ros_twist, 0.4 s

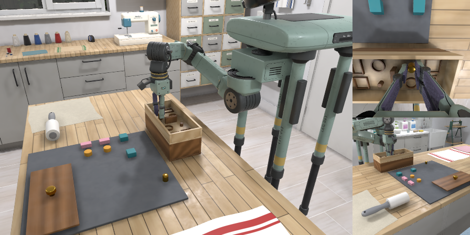R 544 -94 108, 0 0 -100, 0 -100 0, 17. Base. Camera 871 841 585, -35 -82 -45, -92 39 0

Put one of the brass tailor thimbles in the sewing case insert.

twist: {linear: {x: 0.000, y: 0.000, z: -0.009}, angular: {x: 0.00, y: 0.00, z: 0.00}}
gripper: {position: 0.011}
cmd_vel: {linear: {x: 0.000, y: 0.000}, angular: {z: 0.000}}
